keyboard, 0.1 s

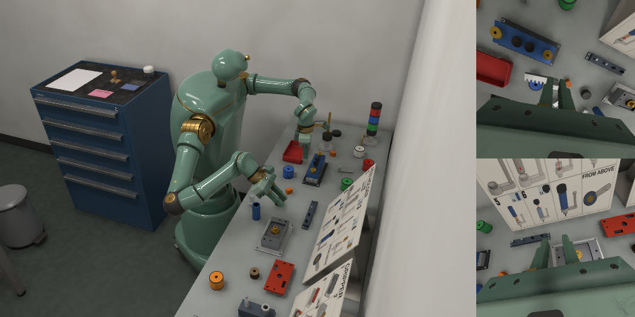R 127 997 1093, 68 67 -28, -38 0 -92, 26. L 253 990 1371, 6 100 -4, -22 -2 -98, 11. Base. Camera 1157, -2 59 81, 100 4 0

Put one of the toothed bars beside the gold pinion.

L> x11 B 0 -12 0.0
